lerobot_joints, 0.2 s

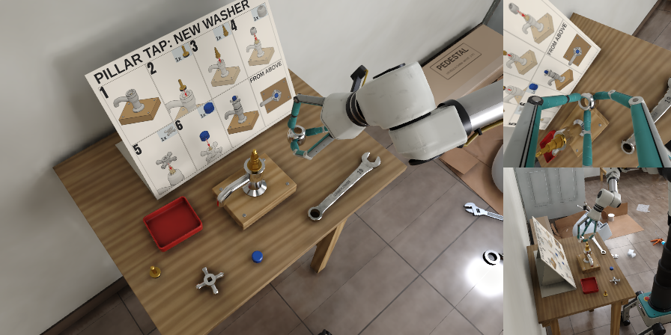R joints 64 64 -97 134 26 -65 -103, 531 -203 958, 54 8 -83, -83 -12 -55, 33, tips 0 -21 198, 21 12 199, -20 12 199. Torso joints 468. Base. Camera 177 175 1633, 43 -31 -85, -59 -81 0
{"j1.pos": 63.6, "j2.pos": 64.4, "j3.pos": -97.2, "j4.pos": 133.7, "j5.pos": 25.8, "j6.pos": -65.2, "j7.pos": -103.3, "grip.pos": 19, "thumb_x.pos": 0.0, "thumb_y.pos": -20.9, "thumb_z.pos": 198.3, "index_x.pos": 20.6, "index_y.pos": 11.8, "index_z.pos": 199.0, "middle_x.pos": -20.4, "middle_y.pos": 12.3, "middle_z.pos": 199.1, "t1.pos": 468.4, "forward.pos": 0.0, "left.pos": 0.0, "turn_left.pos": 0.0}

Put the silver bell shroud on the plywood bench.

{"j1.pos": 59.0, "j2.pos": 65.6, "j3.pos": -98.7, "j4.pos": 128.4, "j5.pos": 20.1, "j6.pos": -59.4, "j7.pos": -101.5, "grip.pos": 10, "thumb_x.pos": 0.0, "thumb_y.pos": -9.2, "thumb_z.pos": 194.8, "index_x.pos": 2.6, "index_y.pos": 2.5, "index_z.pos": 192.9, "middle_x.pos": -1.8, "middle_y.pos": 3.0, "middle_z.pos": 192.4, "t1.pos": 468.3, "forward.pos": -0.1, "left.pos": 0.0, "turn_left.pos": 0.0}
